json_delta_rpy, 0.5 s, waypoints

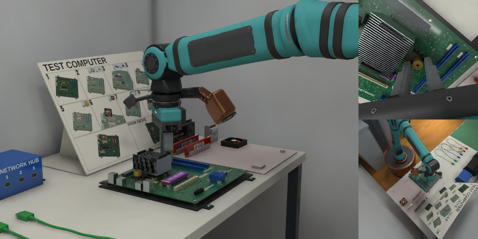R 765 224 46, 0 0 -100, 98 -21 0, 23. Camera -272 720 388, 87 -44 -22, -46 -89 -1

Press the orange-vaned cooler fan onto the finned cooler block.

{"arm": {"position": {"x": 2.4, "y": -7.2, "z": 39.1}, "rotation": {"roll": -1.1, "pitch": 0.2, "yaw": 2.9}}}
